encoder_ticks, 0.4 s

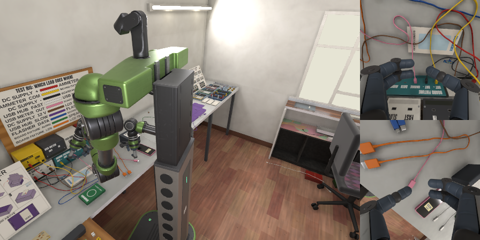R joints -14 -32 137 18 -112 56, 272 -177 887, 34 -17 -92, 72 -58 37, 30, tips 0 -24 129, 12 23 131, -12 23 130. L joints -35 15 97 -43 -110 -88, 519 6 926, 13 -7 -99, 35 94 -2, 21, tips 0 20 129, 12 -19 131, -12 -18 131. Torso joints 663. Base. Camera -372 690 1757, 28 -82 -50, -94 -33 2
1889,1679,3612,2253,772,2690,30,0,-24,129,12,23,131,-12,23,130,1653,2223,3152,1563,801,1042,21,0,20,129,12,-19,131,-12,-18,131,663,0,0,2048

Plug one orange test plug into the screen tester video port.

1909,1745,3559,2437,774,3045,29,0,-24,129,12,23,131,-12,23,130,1653,2222,3153,1563,800,1042,21,0,20,130,12,-19,130,-12,-18,131,663,0,0,2048
